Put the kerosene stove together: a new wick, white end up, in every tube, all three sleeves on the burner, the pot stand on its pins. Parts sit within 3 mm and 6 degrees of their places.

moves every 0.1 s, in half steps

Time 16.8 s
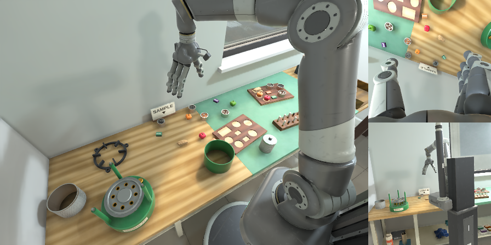C546 R504603411500600500434500425152t500408676i530590678m500590678r470590678e568526337

hold
Ri500503499r500503499
Ri500513494r500513494
Ri500520490r500520490
Ri500527483r500527483
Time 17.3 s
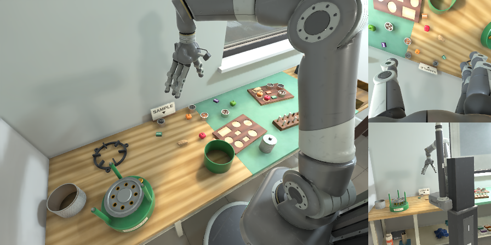C546 R504603411500600500434500425152t500408676i530606671m500590678r470606671e568526337

Ri500521485r500521485
Ri500514489r500514489
Ri500507494r500507494
hold
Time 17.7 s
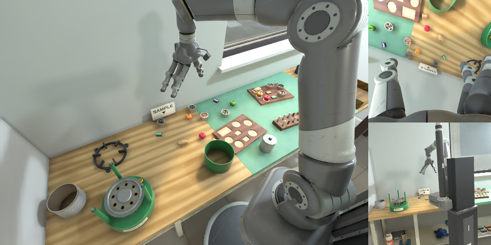C546 R504603411500600500434500425152t500407676i530624658m500590678r470624658e568526337

Rt500501500m500499500
R511502501t500509500m500491500
R526506502t500512500m500488500
R552512503500502500500t500511499m500489499
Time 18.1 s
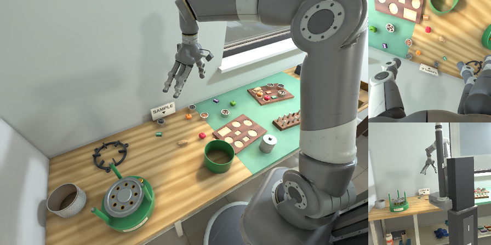C546 R507604412500600500434500425139t500417677i530624657m500579679r470624657e570525336

R576518504500504500500t500509499m500490499
R591524505500508500500t500507500m500489500
R600526505500510500500t500507500m500488500
R602526505500514500500t500507500m500488500
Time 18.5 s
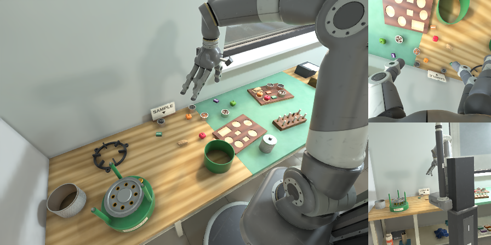C546 R528609413500600500429500429116t500426676i530624657m500566678r470624657e577521330

R603526504500516500500t500507500m500488500
R603526504498518499500t500508500m500488500
R602526505498518499500t500508499m500488500
R601526507500518500500t500509499m500488500
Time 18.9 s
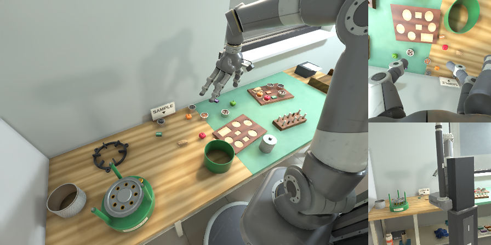C546 R551615414499600500420499439093t500435676i530624657m500551678r470624657e582519325

R602526505501518498500t500509500m500488500
R603526504501518498500t500509500m500488500
R602526505500518500500t500510500m500488500
R602526505500518500500t500510500m500488500
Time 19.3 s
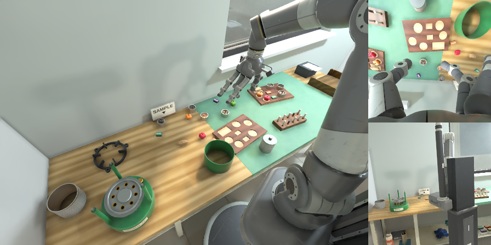C546 R573621415499600500413499451069t500445676i530624657m500537678r470624657e586518323

R602526505499518497500t500511500m500488500
R602526505499518497500t500512500m500488500
R602526505500518500500t500512500m500488500
R602528505500518500500t500512500m500495500
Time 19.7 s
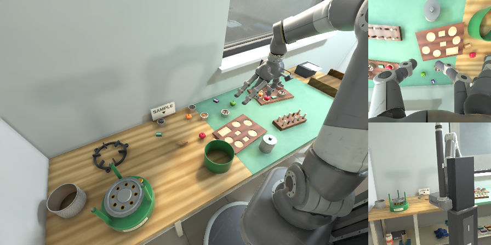C546 R596627416499600500407499464041t500458676i530624657m500523678r470624657e590519325

R602528505501518498500t500512500m500495500
R602526505501518498500t500512500
R602526505500518500500t500512500
R602526505501516498500t500512500
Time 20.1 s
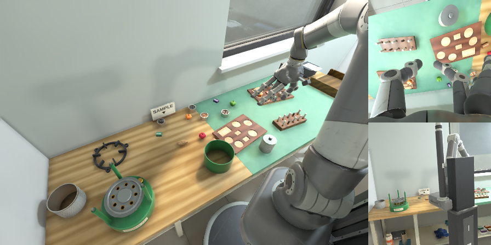C546 R619633417499600499403499477025t500471676i530624657m500520678r470624657e596521330

R602528505501512498500t500503499i500499501m500493498r500499501
R596524505501510498500t500510496i500494505m500481492r500494505
R588522503t500503499i500501500m500497499r500501500
R565516503501502498500t500509498i500497503m500492497r500497503
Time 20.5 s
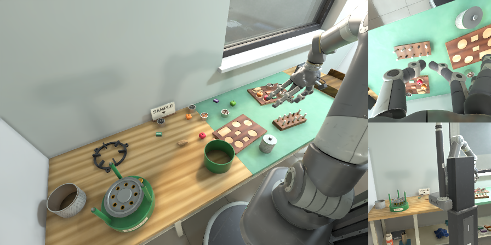C546 R639638418500600499402500483007t500479674i530623659m500509675r470623659e603525336

R541510502t500500502i500503497m500511504r500503497
R520504501
hold
R500500500
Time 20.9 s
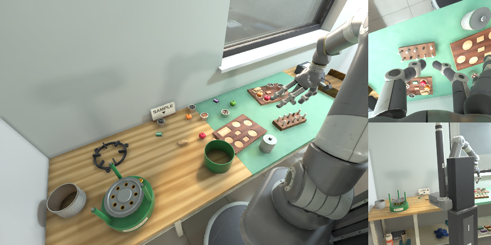C546 R643639419500600500401500483015t500479676i530624657m500518677r470624657e605527338

hold
hold
R498512499
R498528499
R496550498
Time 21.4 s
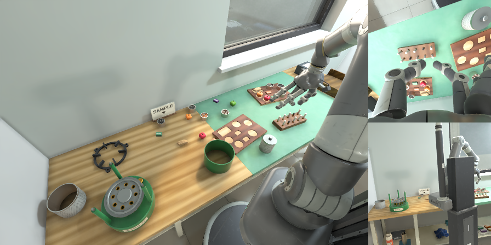C546 R643642419501600500402501483016t500479676i530625656m500518678r470625657e605527339

R496564498e517514520
R495570497
R497572496
R495568497502500501500
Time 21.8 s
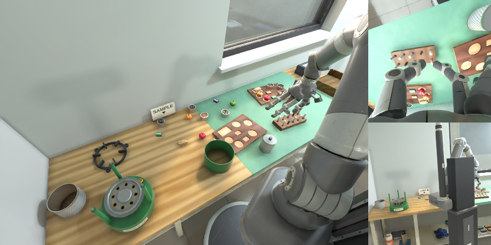C546 R642657418500600500401500483016t500479676i530625656m500518678r470625656e609531345

R495560497
R498542499
R498524499
R498510499
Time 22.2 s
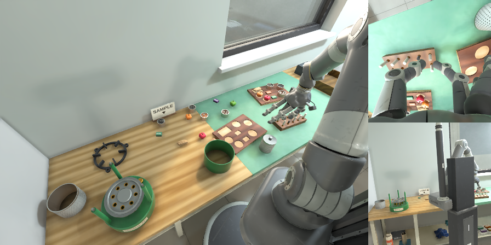C546 R641667418500600500401500483016t500479676i530625656m500518678r470625656e611534349

hold
hold
R500500500
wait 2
R500514500
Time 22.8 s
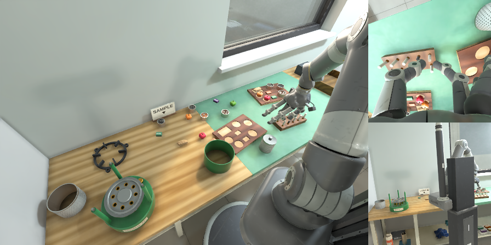C546 R641668418500600500401500483016t500479676i530625656m500518678r470625656e611534349

R500528500
R500530500
R500520500
R499510497
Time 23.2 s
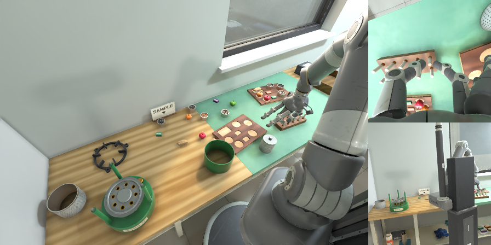C546 R641673418500600500401500483016t500479676i530625656m500518678r470625656e612537351

hold
R500500500
hold
Rt500504500m500497500
Rt500505500m500496500
R501500503499500502500t500505500
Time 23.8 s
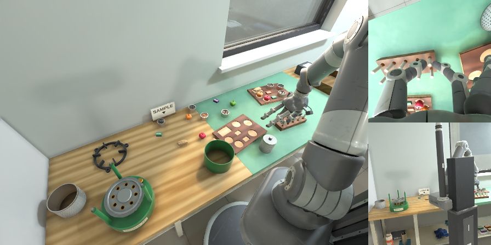C546 R641674418500600500401500483010t500482676i530625656m500516678r470625656e612537352

Rt500505500m500496500
R500500500499500502500t500505500m500496500
Rt500501500m500499500
R500498500499500502500t500504498i500498502m500493497r500498502
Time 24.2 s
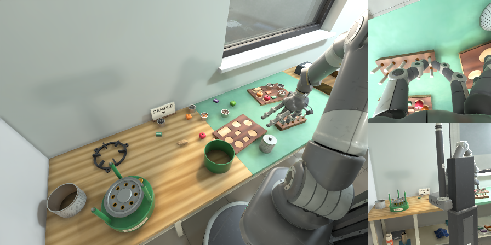C546 R641674418499600500401499483007t500484676i530625657m500515678r470625657e613537352

R500486500t500508496i500495504m500486494r500495504
R500474500t500510495i500493506m500483492r500493506
R501462498i500492506r500492506
R498456499t500510496i500492506m500483493r500492506
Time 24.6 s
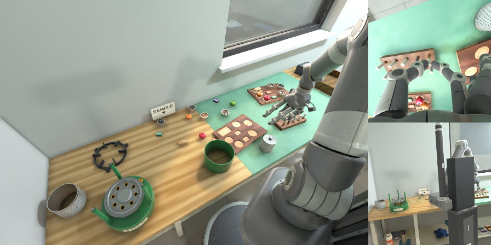C546 R641667418498600500401498483004t500486675i530617663m500513677r470617663e612535349

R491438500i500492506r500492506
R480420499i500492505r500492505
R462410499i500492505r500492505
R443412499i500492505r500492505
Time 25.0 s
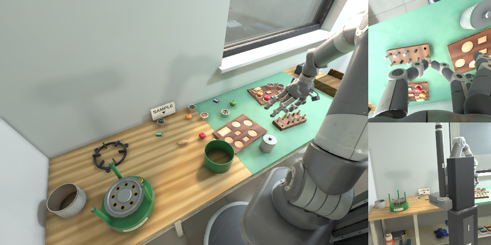C546 R635650418498600500401498483004t500486675i530607669m500513677r470607669e607529341

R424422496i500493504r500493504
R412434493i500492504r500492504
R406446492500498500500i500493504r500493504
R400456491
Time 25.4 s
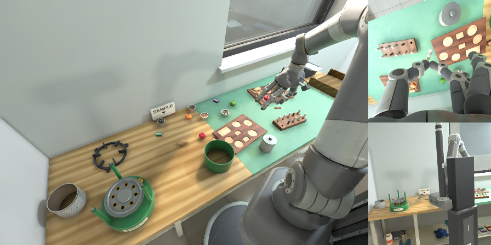C546 R615636416499600501402499482000t500489674i530598674m500507675r470598674e597522331

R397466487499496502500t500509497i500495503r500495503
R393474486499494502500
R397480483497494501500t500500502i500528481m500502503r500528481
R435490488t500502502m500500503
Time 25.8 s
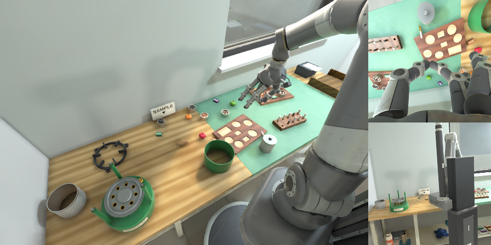C546 R593630413499600500402499478000t500488676i530610668m500509677r470610668e591519324

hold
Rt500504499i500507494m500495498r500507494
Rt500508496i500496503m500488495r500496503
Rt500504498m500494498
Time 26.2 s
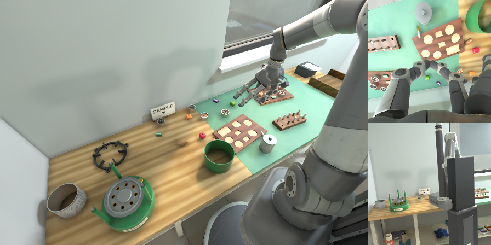C546 R592630413498600499402498478000t500490676i530621659m500508678r470621659e590519324

Rt500504498
R500500500t500495502i500499501m500503501r500499501
Rt500476508i500502499m500523506r500502499
Rt500442507i500504497m500554506r500504497
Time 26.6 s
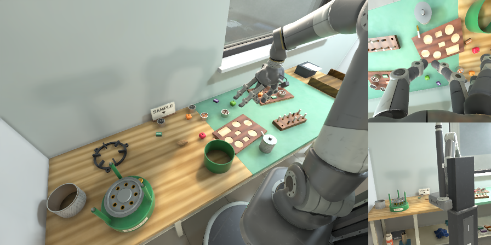C546 R592630413498600499402498479021t500477681i530620660m500522683r470620660e590519324

Rt500434501i500505496m500562502r500505496
Rt500448496m500555495
Rt500468493m500535492
Rt500480493
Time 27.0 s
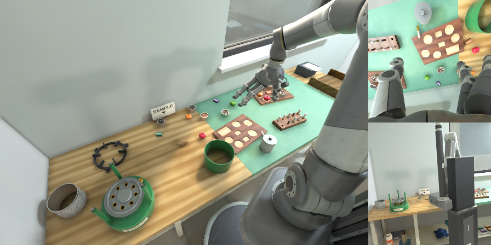C546 R592630413498600499402498479145t500417680i530624657m500586680r470624657e590519324

Rt500487495m500508497
Rt500495497m500500499
R505510498501504498500t500507498m500490499
R510522494502510496500t500510499m500489500
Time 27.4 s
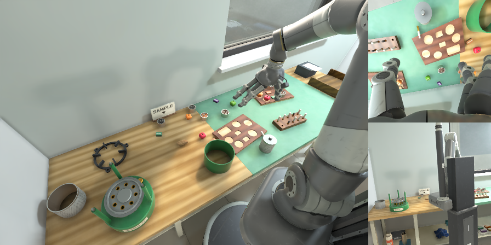C546 R593632413499600500402499481144t500415677i530624657m500582679r470624657e590519324

R512528493501520498500t500510499m500489500
R513528495500530500500t500508499m500489500
R513524495500536500500t500507500m500489500
R509520495500536500500t500506500m500489500
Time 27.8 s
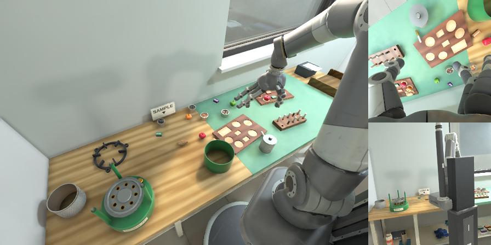C546 R596638411499600500400499504120t500425676i530624657m500569678r470624657e590519326

R507516495501536503500t500507500m500489500
R506516496501538503500t500507500m500489500
R508516497500538500500t500508500m500489500
R508516497500536500500t500508500m500489500
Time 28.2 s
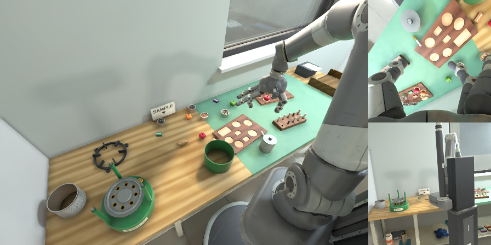C546 R597641411498600500405498533099t500433677i530624657m500555678r470624657e590520327

R506514496501536503500t500509499m500488498
R509514495501536503500t500509499m500488493
R509514495502536501500t500509499m500488487
R506516496502536501500t500509500m500488484
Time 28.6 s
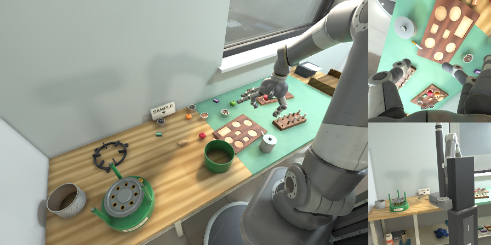C546 R599645410497600502418497558073t500443676i530624657m500539668r470624657e590520328

R506516496502536501500t500509500m500489489
R506514496502536501500t500511495m500490495
R506514496500536500500t500512490m500490499
R506516496500538500500t500512486m500494500
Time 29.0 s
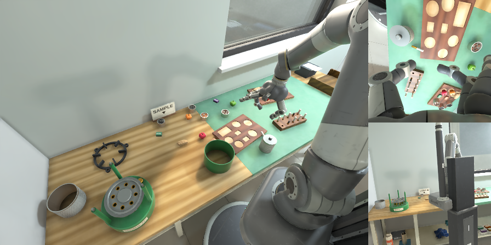C546 R601648409497600503435496576050t500454672i530624657m500527660r470624657e590520328

R506516496502536501500t500513486m500494499
R506514496502536501500t500510491m500495500
R508514497502536501500t500507496
R506516496502536501500t500505499m500498500
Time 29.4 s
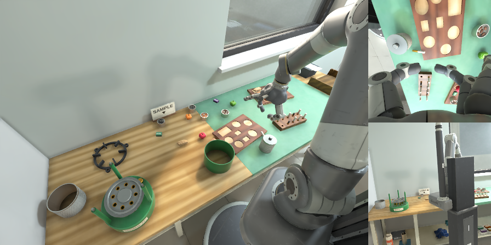C546 R602651409498600505459495591030t500468657i530624657m500521660r470624657e589521329

R506516496502536501500t500505501
R506516496502536501500t500508501
R506516496503538499500t500506500
R506516496503536499500t500501500
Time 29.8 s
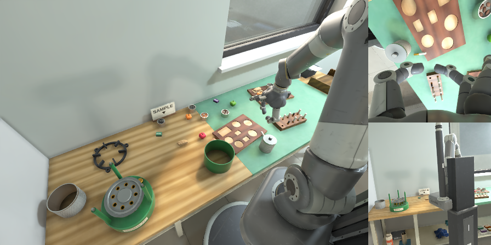C546 R604655408499600507491493599022t500475658i530624657m500520660r470624657e589521330

R504516497502536501500t500501499i500498502m500495498r500498502
R505516498500536500500t500499500i500501500m500499500r500501500
R504516497501536498500t500503499i500498502m500496498r500498502
R504516497503536499500t500502500i500501499m500503501r500501499
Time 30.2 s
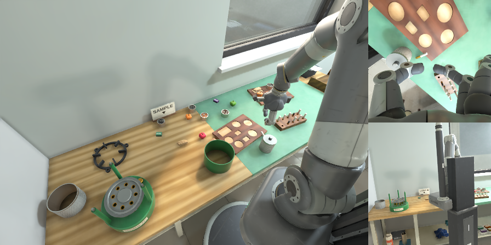C546 R605659407502600508519492598018t500476658i530623659m500517659r470623659e587522332

R504516495502536501500
R506516496503538499500m500503501
R503516499501538498500
R503514499501536498500
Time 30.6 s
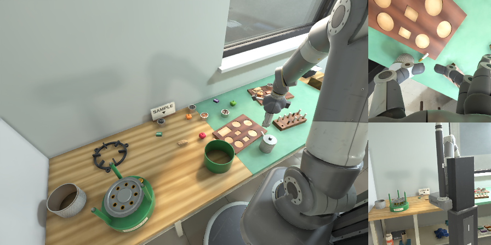C546 R606663407504600508546491588020t500477658i530622660m500520660r470622660e585523335

R505516498503536499500
R504518497503536499500
R504518497501536498500
R503516499501536498500
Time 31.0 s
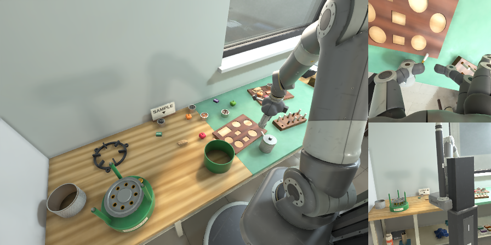C546 R607666406507599507569490572020t500477658i530622659m500520660r470622660e582524337

R503518499501536498500
R504520497501536498500
R503524499501536498500
R503530499501534498500e492514525
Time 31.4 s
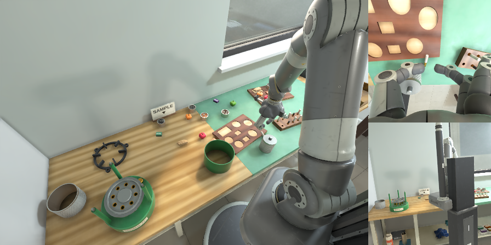C546 R607671406510599505586488550020t500477658i530622659m500520660r470622659e578527342

R503530499500524500500e498514523
R504526497500514500500
R500516500
hold
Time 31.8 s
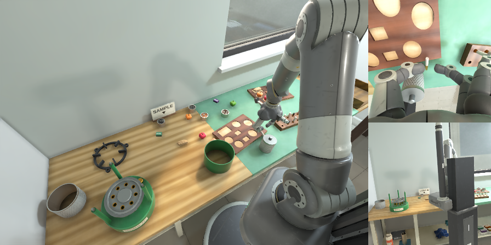C546 R608676406511599504590488542020t500477658i530622659m500520660r470622659e577530346

R500500500
hold
hold
R498512499
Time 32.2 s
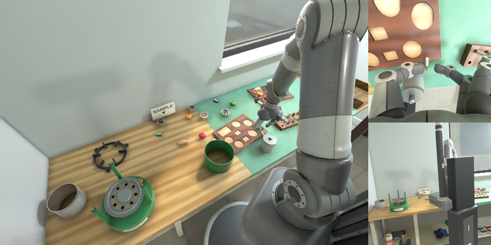C546 R608676406511599505590488542020t500477658i530622659m500520660r470622659e577530346

R497524496
R497530496501500503500
R499530497
R501524498
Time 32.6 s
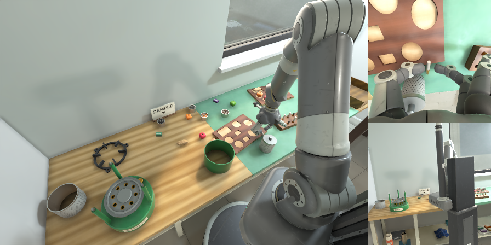C546 R607683405510599505590489542020t500477658i530622659m500520660r470622659e578532350

R498520499
R500518500
R502514501
R500508500
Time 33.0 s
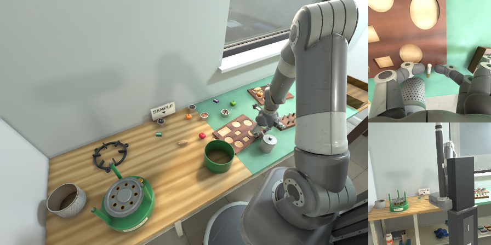C546 R607686405510599505590489542020t500477658i530622659m500521660r470622659e579534353

hold
hold
hold
Rt500504500m500496500
Rt500505500m500495500
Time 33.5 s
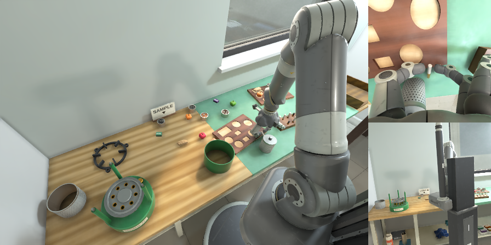C546 R607686405510599505590489542017t500479658i530622659m500519660r470622659e579534353

Rt500505500m500495500
Rt500504500m500495500
Rt500503500m500495500
Rt500503500m500495500
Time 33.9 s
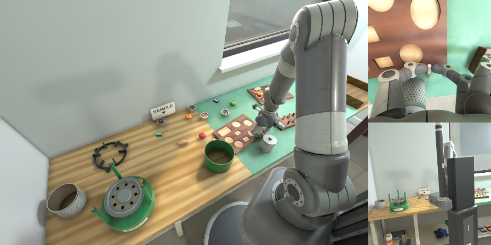C546 R607686405510599505590489542006t500483658i530622659m500513660r470622659e579534353

Rt500504500m500495500
Rt500500499m500499499
Rt500501498i500500499m500496497r500500499
Ri500496503r500496503
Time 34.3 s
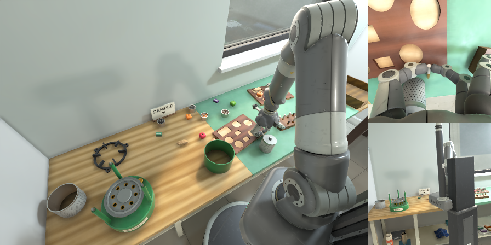C546 R607686405510599505590489542005t500483658i530620661m500511660r470620661e579534353

Rt500503499i500494505m500495498r500494505
Rt500503499i500495504r500495504
Ri500497502r500497502
hold
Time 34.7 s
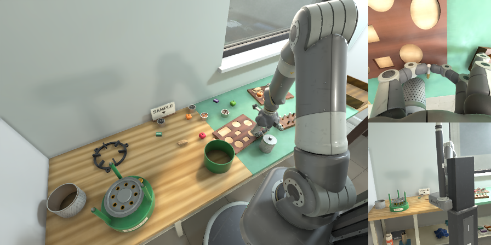C546 R607686405510599505590489542004t500484658i530611668m500511660r470611668e579534353

Rt500503499i500499500r500499500
Rt500504498i500501499m500494497r500501499
R500494500i500502499r500502499
R500490500t500504498i500503498m500493497r500503498
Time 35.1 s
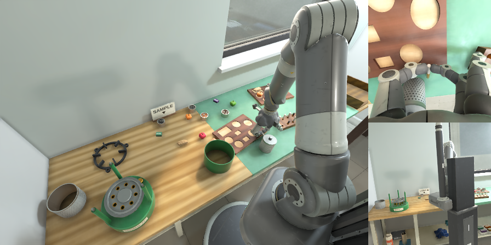C546 R607686405510599505590489542003t500484658i530607671m500511660r470607671e579534353

R500486500i500502498r500502498
R500482500
R500478500i500497502r500497502
R501474498i500494504r500494504
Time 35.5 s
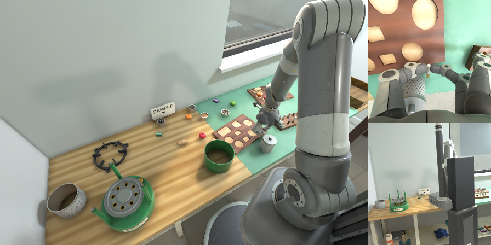C546 R607681405510599505590489542003t500484658i530607671m500510660r470607671e578532350

R500468500
R500460500i500498501r500498501
R500444500505502503500
R503430499512504508500
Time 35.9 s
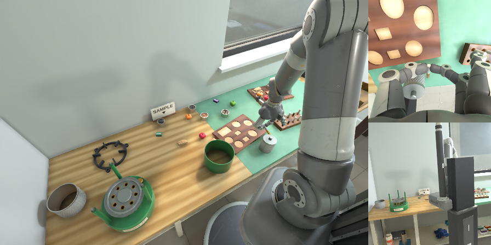C546 R607671405508599508591489541003t500484658i530603673m500510660r470603673e578527343

R507436499521506512500i500499500r500499500
R515454501528506516500
R520466505530506517500i500497501r500497501
R526472506529508514500i500496502r500496502
